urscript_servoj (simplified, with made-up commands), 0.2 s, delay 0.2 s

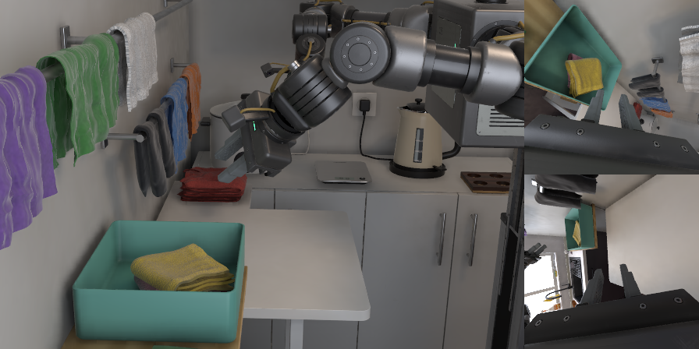R joints 91 39 -91 129 -41 -17 -10, 475 -33 280, 29 71 -64, 17 -69 -70, 31. L joints 111 81 -103 90 -51 25 -44, 569 515 338, 59 -49 -64, 17 -70 69, 28. Torso joints 839. Base. Camera 497 1540 645, 2 -95 -30, -100 -2 1
right: servoj([1.5832, 0.6727, -1.5888, 2.2481, -0.7155, -0.2945, -0.1695])
right: rq_move(184)
left: servoj([1.9384, 1.4092, -1.7910, 1.5760, -0.8927, 0.4381, -0.7604])
left: rq_move(189)
set_torso([0.839])
set_base([0.000, 0.000, 0.0000])

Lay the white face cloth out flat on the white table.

right: servoj([1.5506, 0.6157, -1.5313, 2.1632, -0.6002, -0.3348, -0.4745])
left: servoj([1.9071, 1.4472, -1.7732, 1.5482, -0.7415, 0.5204, -0.9288])
